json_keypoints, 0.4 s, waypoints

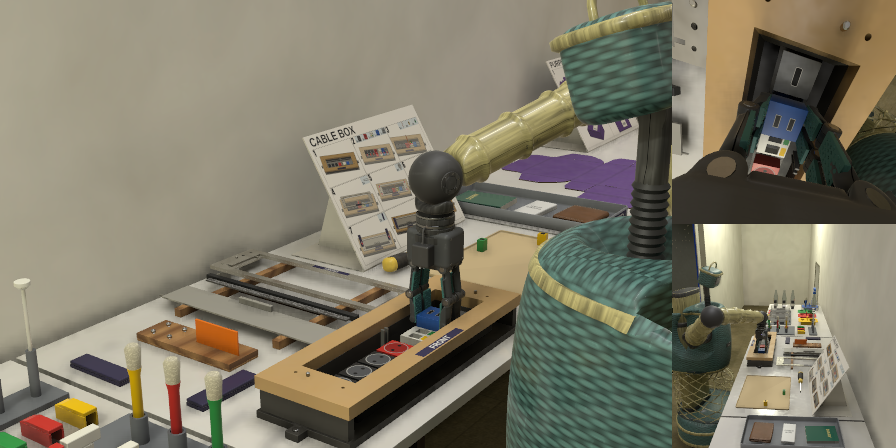R 491 -62 65, -1 0 -100, -96 -28 1, 44. Base. Camera -620 964 698, 77 -57 -30, -60 -80 -2
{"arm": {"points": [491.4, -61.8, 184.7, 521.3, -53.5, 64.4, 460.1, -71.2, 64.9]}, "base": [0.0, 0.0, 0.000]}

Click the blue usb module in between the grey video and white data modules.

{"arm": {"points": [492.3, -64.0, 179.6, 517.6, -57.2, 59.4, 465.4, -71.8, 59.8]}, "base": [0.1, 0.0, 0.000]}
